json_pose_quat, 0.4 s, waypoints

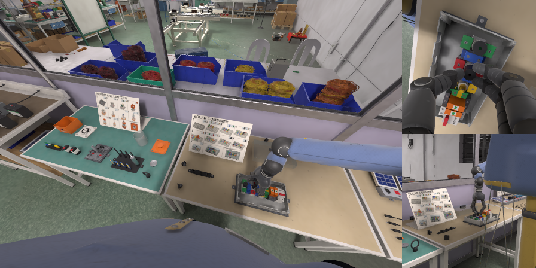R 480 -234 89, -1 0 -100, 96 28 -1, 14, tips 0 -20 176, 15 16 177, -15 17 178. Base. Camera 131 12 907, 62 16 -77, 24 -97 0
{"arm": {"position": [0.480, -0.234, 0.089], "rotation": [0.004, -0.601, -0.799, 0.003], "gripper": 0.014, "thumb": [0.000, -0.020, 0.176], "index": [0.015, 0.016, 0.177], "middle": [-0.015, 0.017, 0.178]}, "base": [0.000, 0.000, 0.000]}

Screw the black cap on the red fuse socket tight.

{"arm": {"position": [0.481, -0.234, 0.089], "rotation": [0.004, -0.605, -0.796, 0.004], "gripper": 0.021, "thumb": [0.000, -0.024, 0.176], "index": [0.015, 0.020, 0.178], "middle": [-0.015, 0.021, 0.178]}}
